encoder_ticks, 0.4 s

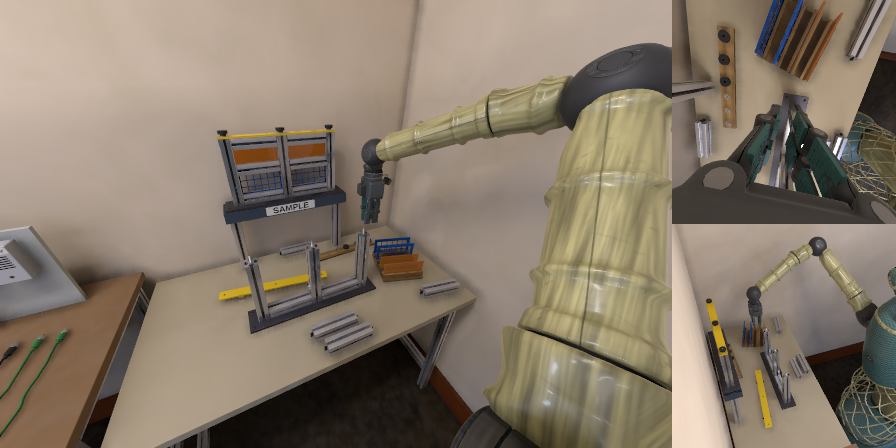R joints 158 45 7 98 131 68 -65, 692 -530 286, 0 1 -100, -97 24 0, 18. Torso joints 554. Base. Head -31 30. Camera 128 -48 678, 74 -44 -50, -51 -86 0
3843,2565,2124,3159,3541,2817,1307,18,554,0,0,2048,1696,2389

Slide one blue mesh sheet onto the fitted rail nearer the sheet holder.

3816,2613,2074,3120,3508,2783,1291,23,555,0,0,2048,1696,2389
